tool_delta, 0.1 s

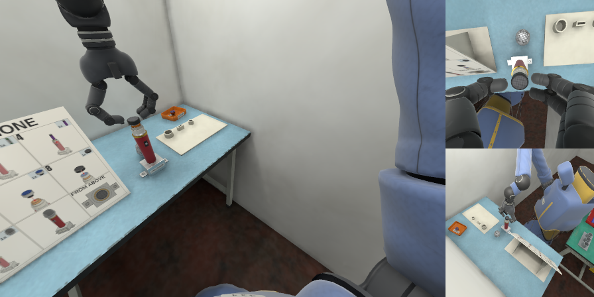R -267 218 394, 0 100 0, 73 0 68, 39, tips 0 -33 158, 15 29 160, -15 29 160. Base. Camera 1194, 0 65 76, 100 0 0

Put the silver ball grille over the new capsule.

R505500485500500499505t500499500i500504500m500504500 B500500500
